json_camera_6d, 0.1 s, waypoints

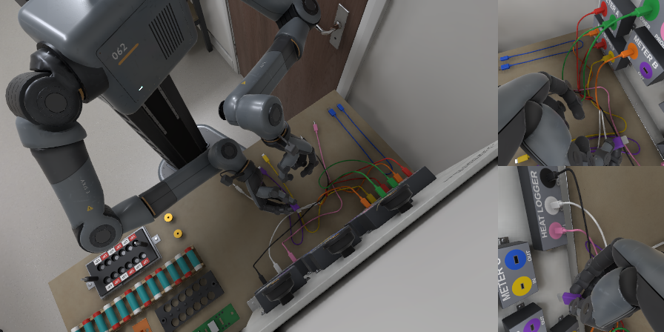R 111 102 788, 94 24 -24, -2 75 66, 2, tips 16 37 123, 24 56 124, 6 55 124, -13 42 57. L 115 29 736, -1 83 56, -79 33 -51, 11, tips 17 -28 108, 26 -65 109, 6 -44 74, -13 -40 66. Base. Camera 911, -8 -33 -94
{"right": {"position": [0.111, 0.102, 0.788], "rotation": [-0.334, 0.617, -0.713, -0.023, 0.751, 0.660], "gripper": 0.002, "thumb": [0.016, 0.037, 0.123], "index": [0.024, 0.056, 0.124], "middle": [0.006, 0.055, 0.124], "ring": [-0.013, 0.042, 0.057]}, "left": {"position": [0.115, 0.029, 0.736], "rotation": [0.608, 0.451, -0.653, -0.794, 0.334, -0.508], "gripper": 0.011, "thumb": [0.017, -0.028, 0.108], "index": [0.026, -0.065, 0.109], "middle": [0.006, -0.044, 0.074], "ring": [-0.013, -0.040, 0.066]}, "base": [0.000, 0.000, 0.000]}

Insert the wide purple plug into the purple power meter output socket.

{"right": {"position": [0.182, 0.091, 0.773], "rotation": [-0.274, 0.824, -0.495, 0.019, 0.520, 0.854], "gripper": 0.000, "thumb": [0.023, 0.071, 0.105], "index": [0.022, 0.035, 0.114], "middle": [0.006, 0.036, 0.112], "ring": [-0.013, 0.043, 0.056]}, "left": {"position": [0.168, -0.014, 0.725], "rotation": [0.603, 0.311, -0.734, -0.787, 0.380, -0.486], "gripper": 0.012, "thumb": [0.017, -0.026, 0.108], "index": [0.026, -0.067, 0.109], "middle": [0.006, -0.044, 0.075], "ring": [-0.013, -0.040, 0.067]}, "base": [0.000, 0.000, 0.000]}
